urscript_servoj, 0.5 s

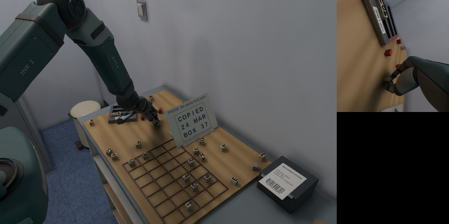R joints -25 54 108 -26 -46, 594 230 31, 41 -29 -86, 50 86 -5, 4, tips 15 32 124, 16 58 126, 6 44 72. Torso joints 717. Base. Camera 207 -482 655, 43 69 -58, 82 -57 -6
servoj([-0.4304, 0.9438, 1.8778, -0.4482, -0.8083])
rq_move(245)
set_thumb([0.015, 0.032, 0.124])
set_index([0.016, 0.058, 0.126])
set_middle([0.006, 0.044, 0.072])
set_torso([0.717])
set_base([0.000, 0.000, 0.0000])

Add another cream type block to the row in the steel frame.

servoj([-0.4462, 1.0043, 1.9598, -0.7832, -1.1091])
rq_move(255)
set_thumb([0.016, 0.035, 0.124])
set_index([0.016, 0.056, 0.125])
set_base([0.000, 0.000, -0.0003])
